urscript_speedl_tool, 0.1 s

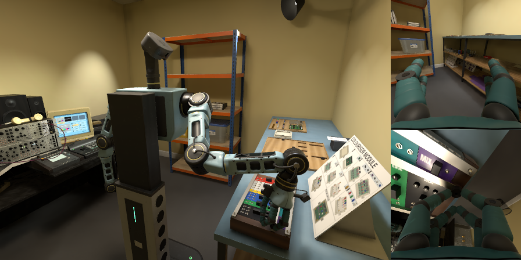R 229 470 529, -26 96 -1, 2 0 -100, 15, tips 18 -14 131, 19 17 131, -19 7 131, -19 -5 131. L -366 669 1218, 85 -10 51, 51 -4 -86, 112, tips 19 66 131, 19 -66 131, -19 -66 131, -19 66 131. Base. Camera 1401, -1 28 96, 100 2 0

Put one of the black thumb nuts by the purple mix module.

speedl(in_tool([0.008, -0.034, -0.002, 0.56, 0.00, 2.05]), a=5) # right
rq_move(255) # right
set_thumb([0.000, 0.000, 0.000]) # right
set_index([0.000, 0.000, 0.000]) # right
set_middle([0.000, 0.000, 0.000]) # right
set_ring([0.000, 0.000, 0.000]) # right
speedl(in_tool([0.000, 0.000, 0.000, 0.00, 0.00, 0.00]), a=5) # left
rq_move(0) # left
set_thumb([0.000, 0.000, 0.000]) # left
set_index([0.000, 0.000, 0.000]) # left
set_middle([0.000, 0.000, 0.000]) # left
set_ring([0.000, 0.000, 0.000]) # left
set_base([0.000, 0.000, 0.00])
